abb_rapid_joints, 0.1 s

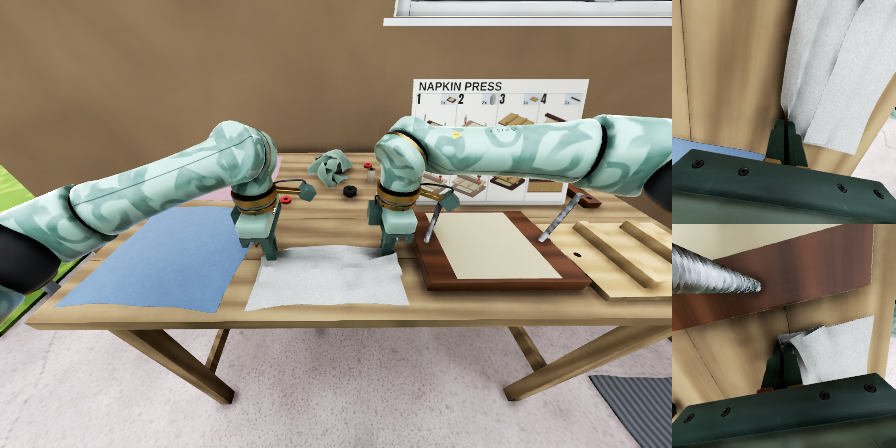R joints 123 30 -104 98 -109 98 -52, 555 -123 15, -1 0 -100, -100 3 1, 2. L joints 102 28 -75 97 130 -127 22, 557 111 15, -1 0 -100, -100 3 1, 3. Torso joints 143. Base. Head -3 41. Camera 247 -4 359, 75 -4 -66, -5 -100 0
T_ROB_R: MoveAbsJ [123.2,29.8,-104.0,98.4,-108.6,98.4,-51.9], vmax, fine, tool0;
T_ROB_R: g_MoveTo 2.1;
T_ROB_L: MoveAbsJ [101.6,27.9,-75.3,97.2,130.3,-127.4,21.5], vmax, fine, tool0;
T_ROB_L: g_MoveTo 2.6;
Set_torso [142.6];
Set_base [0.0,0.0,0.0];
Set_head [-2.9,41.3];

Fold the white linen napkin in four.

T_ROB_R: MoveAbsJ [125.3,30.1,-103.4,98.8,-107.6,100.3,-52.8], vmax, fine, tool0;
T_ROB_R: g_MoveTo 0.0;
T_ROB_L: MoveAbsJ [104.3,28.1,-76.0,97.6,133.3,-128.1,22.6], vmax, fine, tool0;
T_ROB_L: g_MoveTo 0.0;
Set_base [0.1,0.0,0.0];
